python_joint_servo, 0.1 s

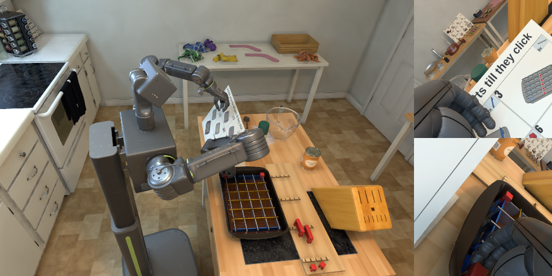R joints 110 6 -128 126 62 -74 144, 384 -15 959, -7 3 -100, 95 -31 -8, 13, tips 12 26 104, 21 51 105, 5 52 105, -8 36 47, -18 35 43. L joints 140 74 -123 130 89 -58 33, 441 228 1173, 5 -3 -100, -90 43 -6, 9, tips 13 -29 104, 20 -50 106, 5 -50 105, -8 -33 55, -18 -33 50. Torso joints 782. Base. Camera -1 -769 1894, 27 72 -64, 94 -33 3
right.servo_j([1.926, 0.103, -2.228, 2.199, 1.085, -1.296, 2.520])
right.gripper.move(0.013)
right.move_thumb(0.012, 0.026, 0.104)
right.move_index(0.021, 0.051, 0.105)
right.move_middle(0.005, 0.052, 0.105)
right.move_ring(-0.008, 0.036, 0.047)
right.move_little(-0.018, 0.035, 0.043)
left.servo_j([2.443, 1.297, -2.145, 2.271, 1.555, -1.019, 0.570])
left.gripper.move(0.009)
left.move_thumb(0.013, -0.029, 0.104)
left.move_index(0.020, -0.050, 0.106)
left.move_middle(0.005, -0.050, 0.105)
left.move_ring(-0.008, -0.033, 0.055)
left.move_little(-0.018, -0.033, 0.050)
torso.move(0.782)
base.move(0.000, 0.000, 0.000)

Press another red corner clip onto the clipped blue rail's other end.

right.servo_j([1.905, 0.095, -2.242, 2.187, 1.068, -1.292, 2.526])
right.gripper.move(0.000)
right.move_thumb(0.015, 0.047, 0.097)
right.move_index(0.019, 0.041, 0.102)
right.move_middle(0.004, 0.043, 0.101)
right.move_little(-0.018, 0.034, 0.043)
left.servo_j([2.441, 1.292, -2.145, 2.264, 1.557, -1.017, 0.567])
left.move_thumb(0.013, -0.028, 0.104)
left.move_ring(-0.008, -0.034, 0.055)
left.move_little(-0.018, -0.033, 0.049)
